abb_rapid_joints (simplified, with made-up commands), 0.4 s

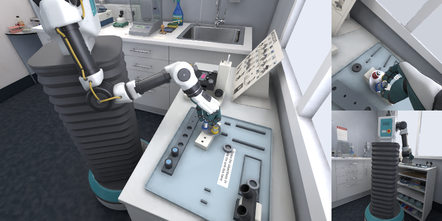R joints 4 10 104 -10 -76 33, 455 -334 906, 0 -1 -100, 86 -52 0, 22, tips 14 28 124, 24 65 125, 6 64 125, -9 41 58, -22 40 53. Torso joints 449. Base. Camera 224 -801 1382, 11 76 -65, 99 -16 -3
MoveAbsJ [4.3,9.8,103.5,-10.2,-76.3,32.6], v10, fine, tool0;
g_MoveTo 21.6;
Set_thumb [14.3,27.8,124.0];
Set_index [23.7,64.8,125.1];
Set_middle [5.8,64.0,124.9];
Set_ring [-9.5,40.6,58.4];
Set_little [-21.5,39.7,53.1];
Set_torso [448.8];
Set_base [0.0,0.0,0.0];

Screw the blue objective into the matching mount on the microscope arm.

MoveAbsJ [2.5,28.9,105.1,37.4,-69.2,-12.1], v500, fine, tool0;
g_MoveTo 22.7;
Set_thumb [14.0,27.6,124.0];
Set_index [23.7,65.0,125.1];
Set_middle [5.9,65.4,125.2];
Set_ring [-9.5,40.6,63.9];
Set_little [-21.3,39.2,57.3];
Set_base [0.0,-0.1,0.0];
